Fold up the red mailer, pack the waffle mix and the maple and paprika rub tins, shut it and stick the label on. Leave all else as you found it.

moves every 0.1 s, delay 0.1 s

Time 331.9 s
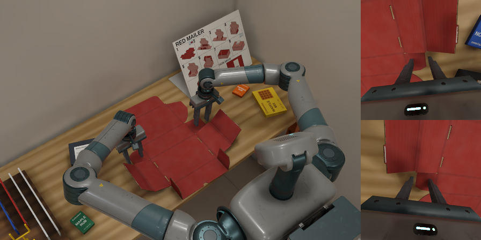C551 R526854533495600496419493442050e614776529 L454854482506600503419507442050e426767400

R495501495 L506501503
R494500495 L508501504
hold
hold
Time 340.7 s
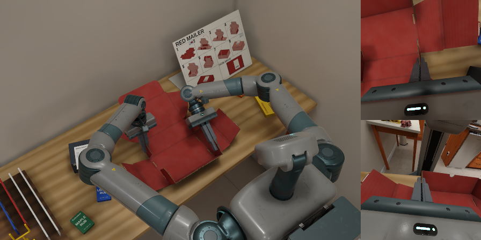C551 R542841486544550426415496447020e594785525 L465846489511599489418502443002e435763415

R501501498500500499536e494496499
R501499499
hold
hold
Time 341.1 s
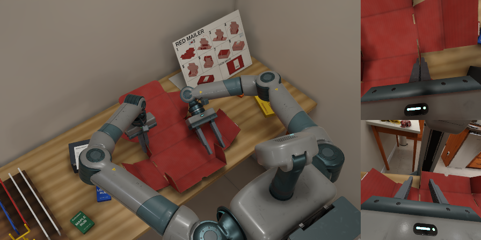C551 R542842485545550425415497447056e593784525 L465846489511599489418502443002e435763415

R503497496508501502500e505485503
R506494492521503505500e519464508
R509491488533506507500e530449510
R511490486538510507500e534451508 L501499499502500501500
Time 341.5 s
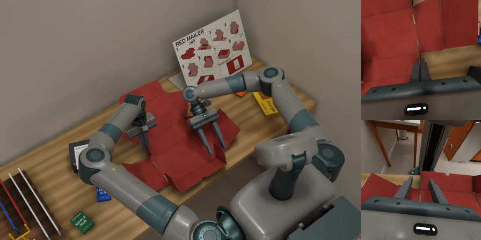C551 R543841483540566436414504450056e599774527 L465846489511599489418502443002e435764415

R510491487538517506500e533453505
R508494489535524505500e530458502
R506495491532530504500e524458499 L500501500
R505495492530534503500
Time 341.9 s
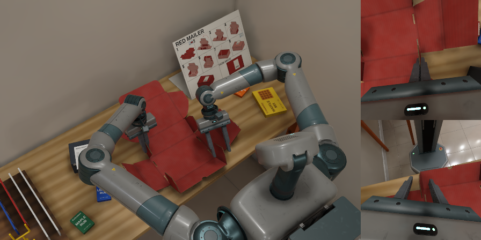C551 R546838480523590464404516478056e610757528 L465846489511599489418503443002e435763415

R503495493527536503500
R499496496524538504500
R495498499520538506500
R492498502518539507500e494477493
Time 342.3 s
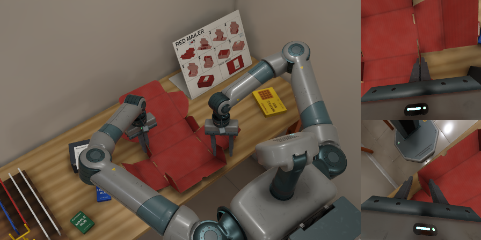C551 R546837478507599488404511527056e612745526 L466846489511599489418503443002e435763415

R491497505515535506500e491480494
R488494510509524504500e492487495 L499499499
R486492516504513502500e497494498 L498499499501499501500
R486492521502509501500
